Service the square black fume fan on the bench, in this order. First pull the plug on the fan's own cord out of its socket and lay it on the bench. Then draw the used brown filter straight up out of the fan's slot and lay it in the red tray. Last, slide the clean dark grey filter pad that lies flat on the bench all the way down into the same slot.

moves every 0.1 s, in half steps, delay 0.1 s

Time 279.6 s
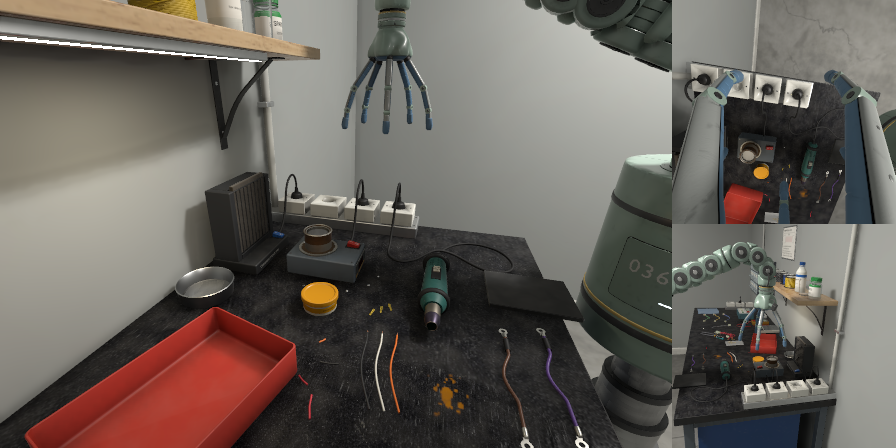C524 R526526455500600500547500412183t500400692i595469692m559581692r441581692l405469692e570454432

hold
R490498505500504506500t500506500i494502500m497495500r503495500l506502500
R474494514503512516500t500512500i489504500m493491500r507491500l511504500
R461490520504516525500t500511500i489503500m493491500r507491500l511503500
R454488522507518530500t500508500i490503500m494491500r506491500l510503500
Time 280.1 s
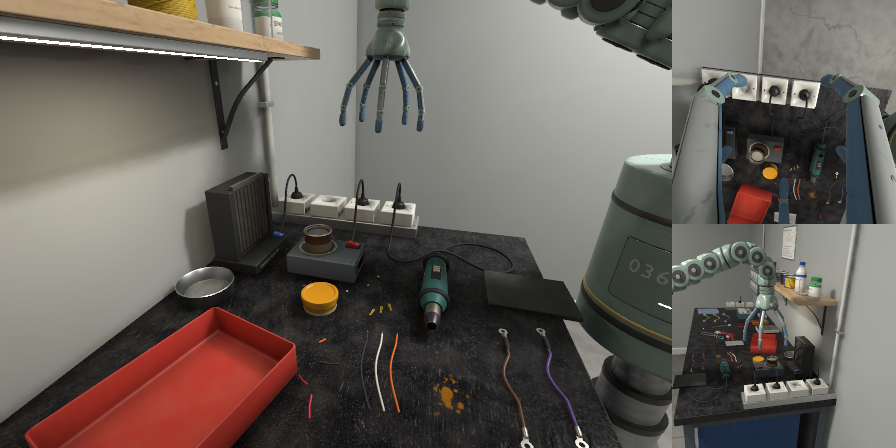C524 R520525458490600502541505409166t500411692i584473692m552572692r448572692l416473692e573451432

R452490523506520532500t500506500i490503500m494491500r506491500l510503500
R450490523506520532500t500505500i490503500m494491500r506491500l510503500
R450492523506520532500t500506500i490503500m494491500r506491500l510503500
R450492523506520532500t500507500i490503500m494491500r506491500l510503500
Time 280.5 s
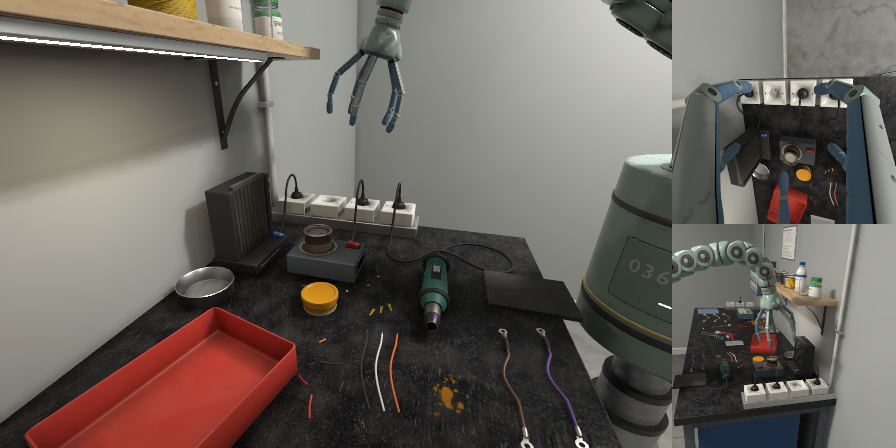C524 R508523463470595508525516404142t500419692i572477692m544561692r456561692l428477692e577446431

R449494525506520532500t500508500i490503500m494491500r506491500l510503500
R444494527506520532500t500509500i489503500m493491500r507491500l511503500
R437502529506520532500t500509500i489503500m493491500r507491500l511503500
R430508531504518531500t500509500i489504500m493491500r507491500l511504500
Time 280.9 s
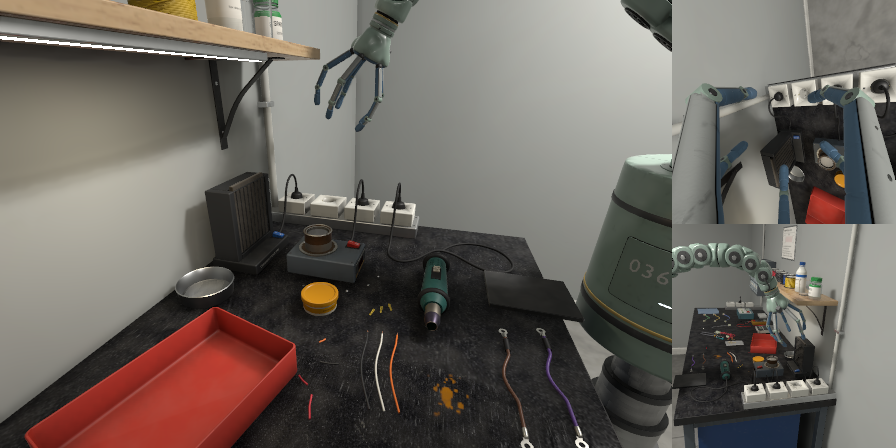C524 R495522469452586517506523403116t500430692i558481692m536549692r464549692l442481692e577446430

R429516533503516529500t500509500i489504500m493491500r507491500l511504500
R427522534502514524500t500509500i489504500m493490500r507490500l511504500
R426524531503512522500t500510500i489504500m493490500r507490500l511504500
R424526531501510522500t500510500i488504500m493490500r507490500l512504500
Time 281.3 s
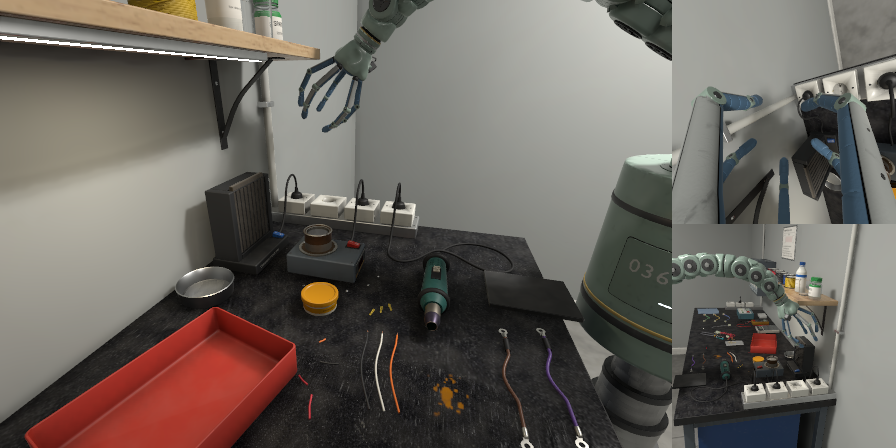C524 R479525477440577523492523403088t500443692i544486692m527537692r473537692l455486692e571457433

R431522529502508520500t500511500i488504500m493490500r507490500l512504500
R445522525500506517500t500512500i489504500m493491500r507491500l511504500
R464514517t500512500i494502500m497495500r503495500l506502500
R484506509502502507500t500512500i497501500m498497500r502497500l504501500
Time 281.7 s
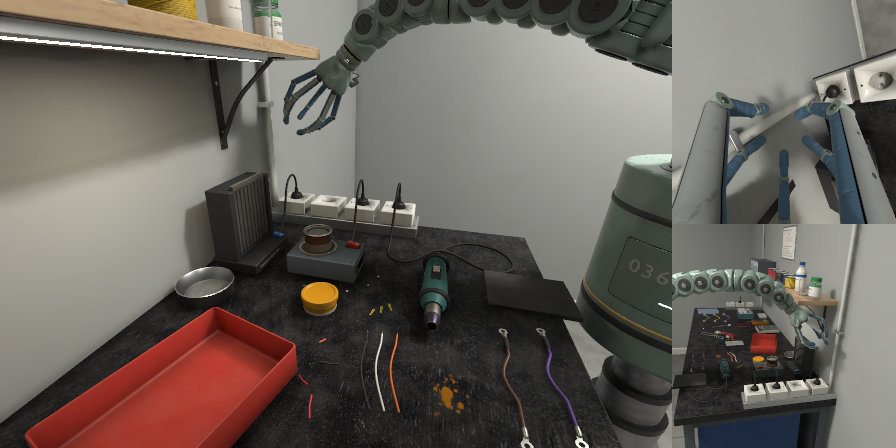C524 R467529482434571526486522403059t500458692i531490692m519526692r481526692l469490692e565470436

Rt500502499i496501499m498497499r502497499l504501499
R501500498t500512497i482506495m489485495r511485495l518506495
Rt500504500i500500499m500500499r500500499l499500500
Ri505498501m503504501r497504501l495498501
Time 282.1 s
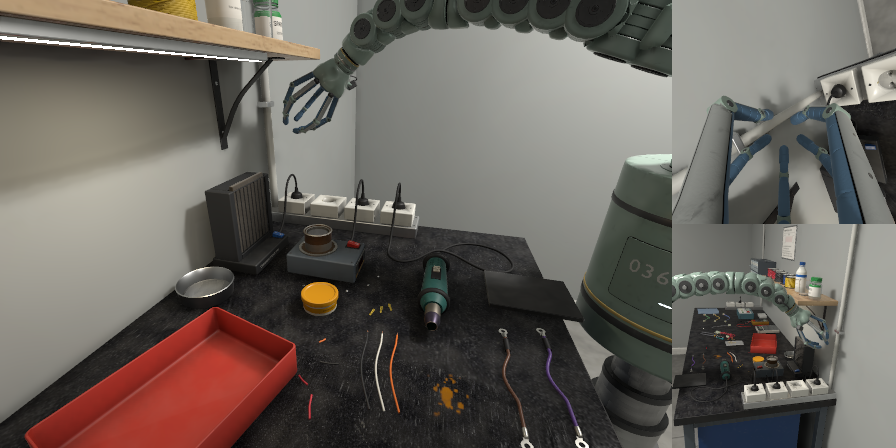C524 R467529482433569526485522404036t500470690i520494689m512517689r488517689l480494689e565470436

Rt500499502
R498498499t500501500
hold
hold
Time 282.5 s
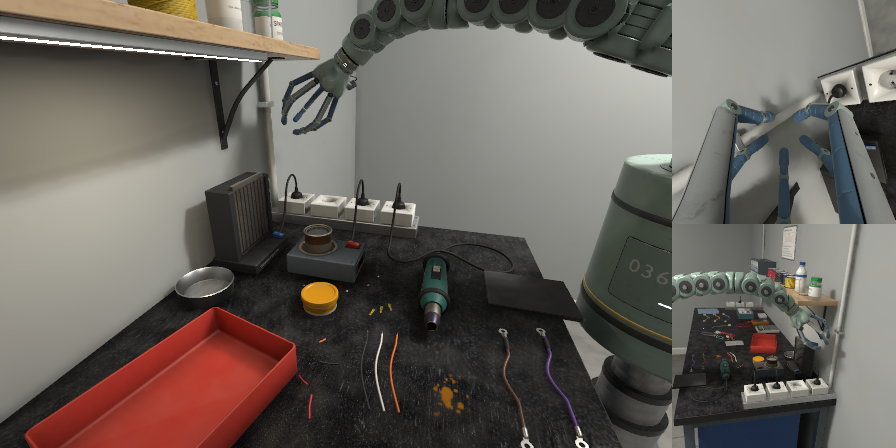C524 R466529482433569527485522404050t500469691i530490691m518525691r482525691l471490691e565470436

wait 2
R500510500e501512504
R500524500e501528504
R500542500e499542502
R500552500e500548500
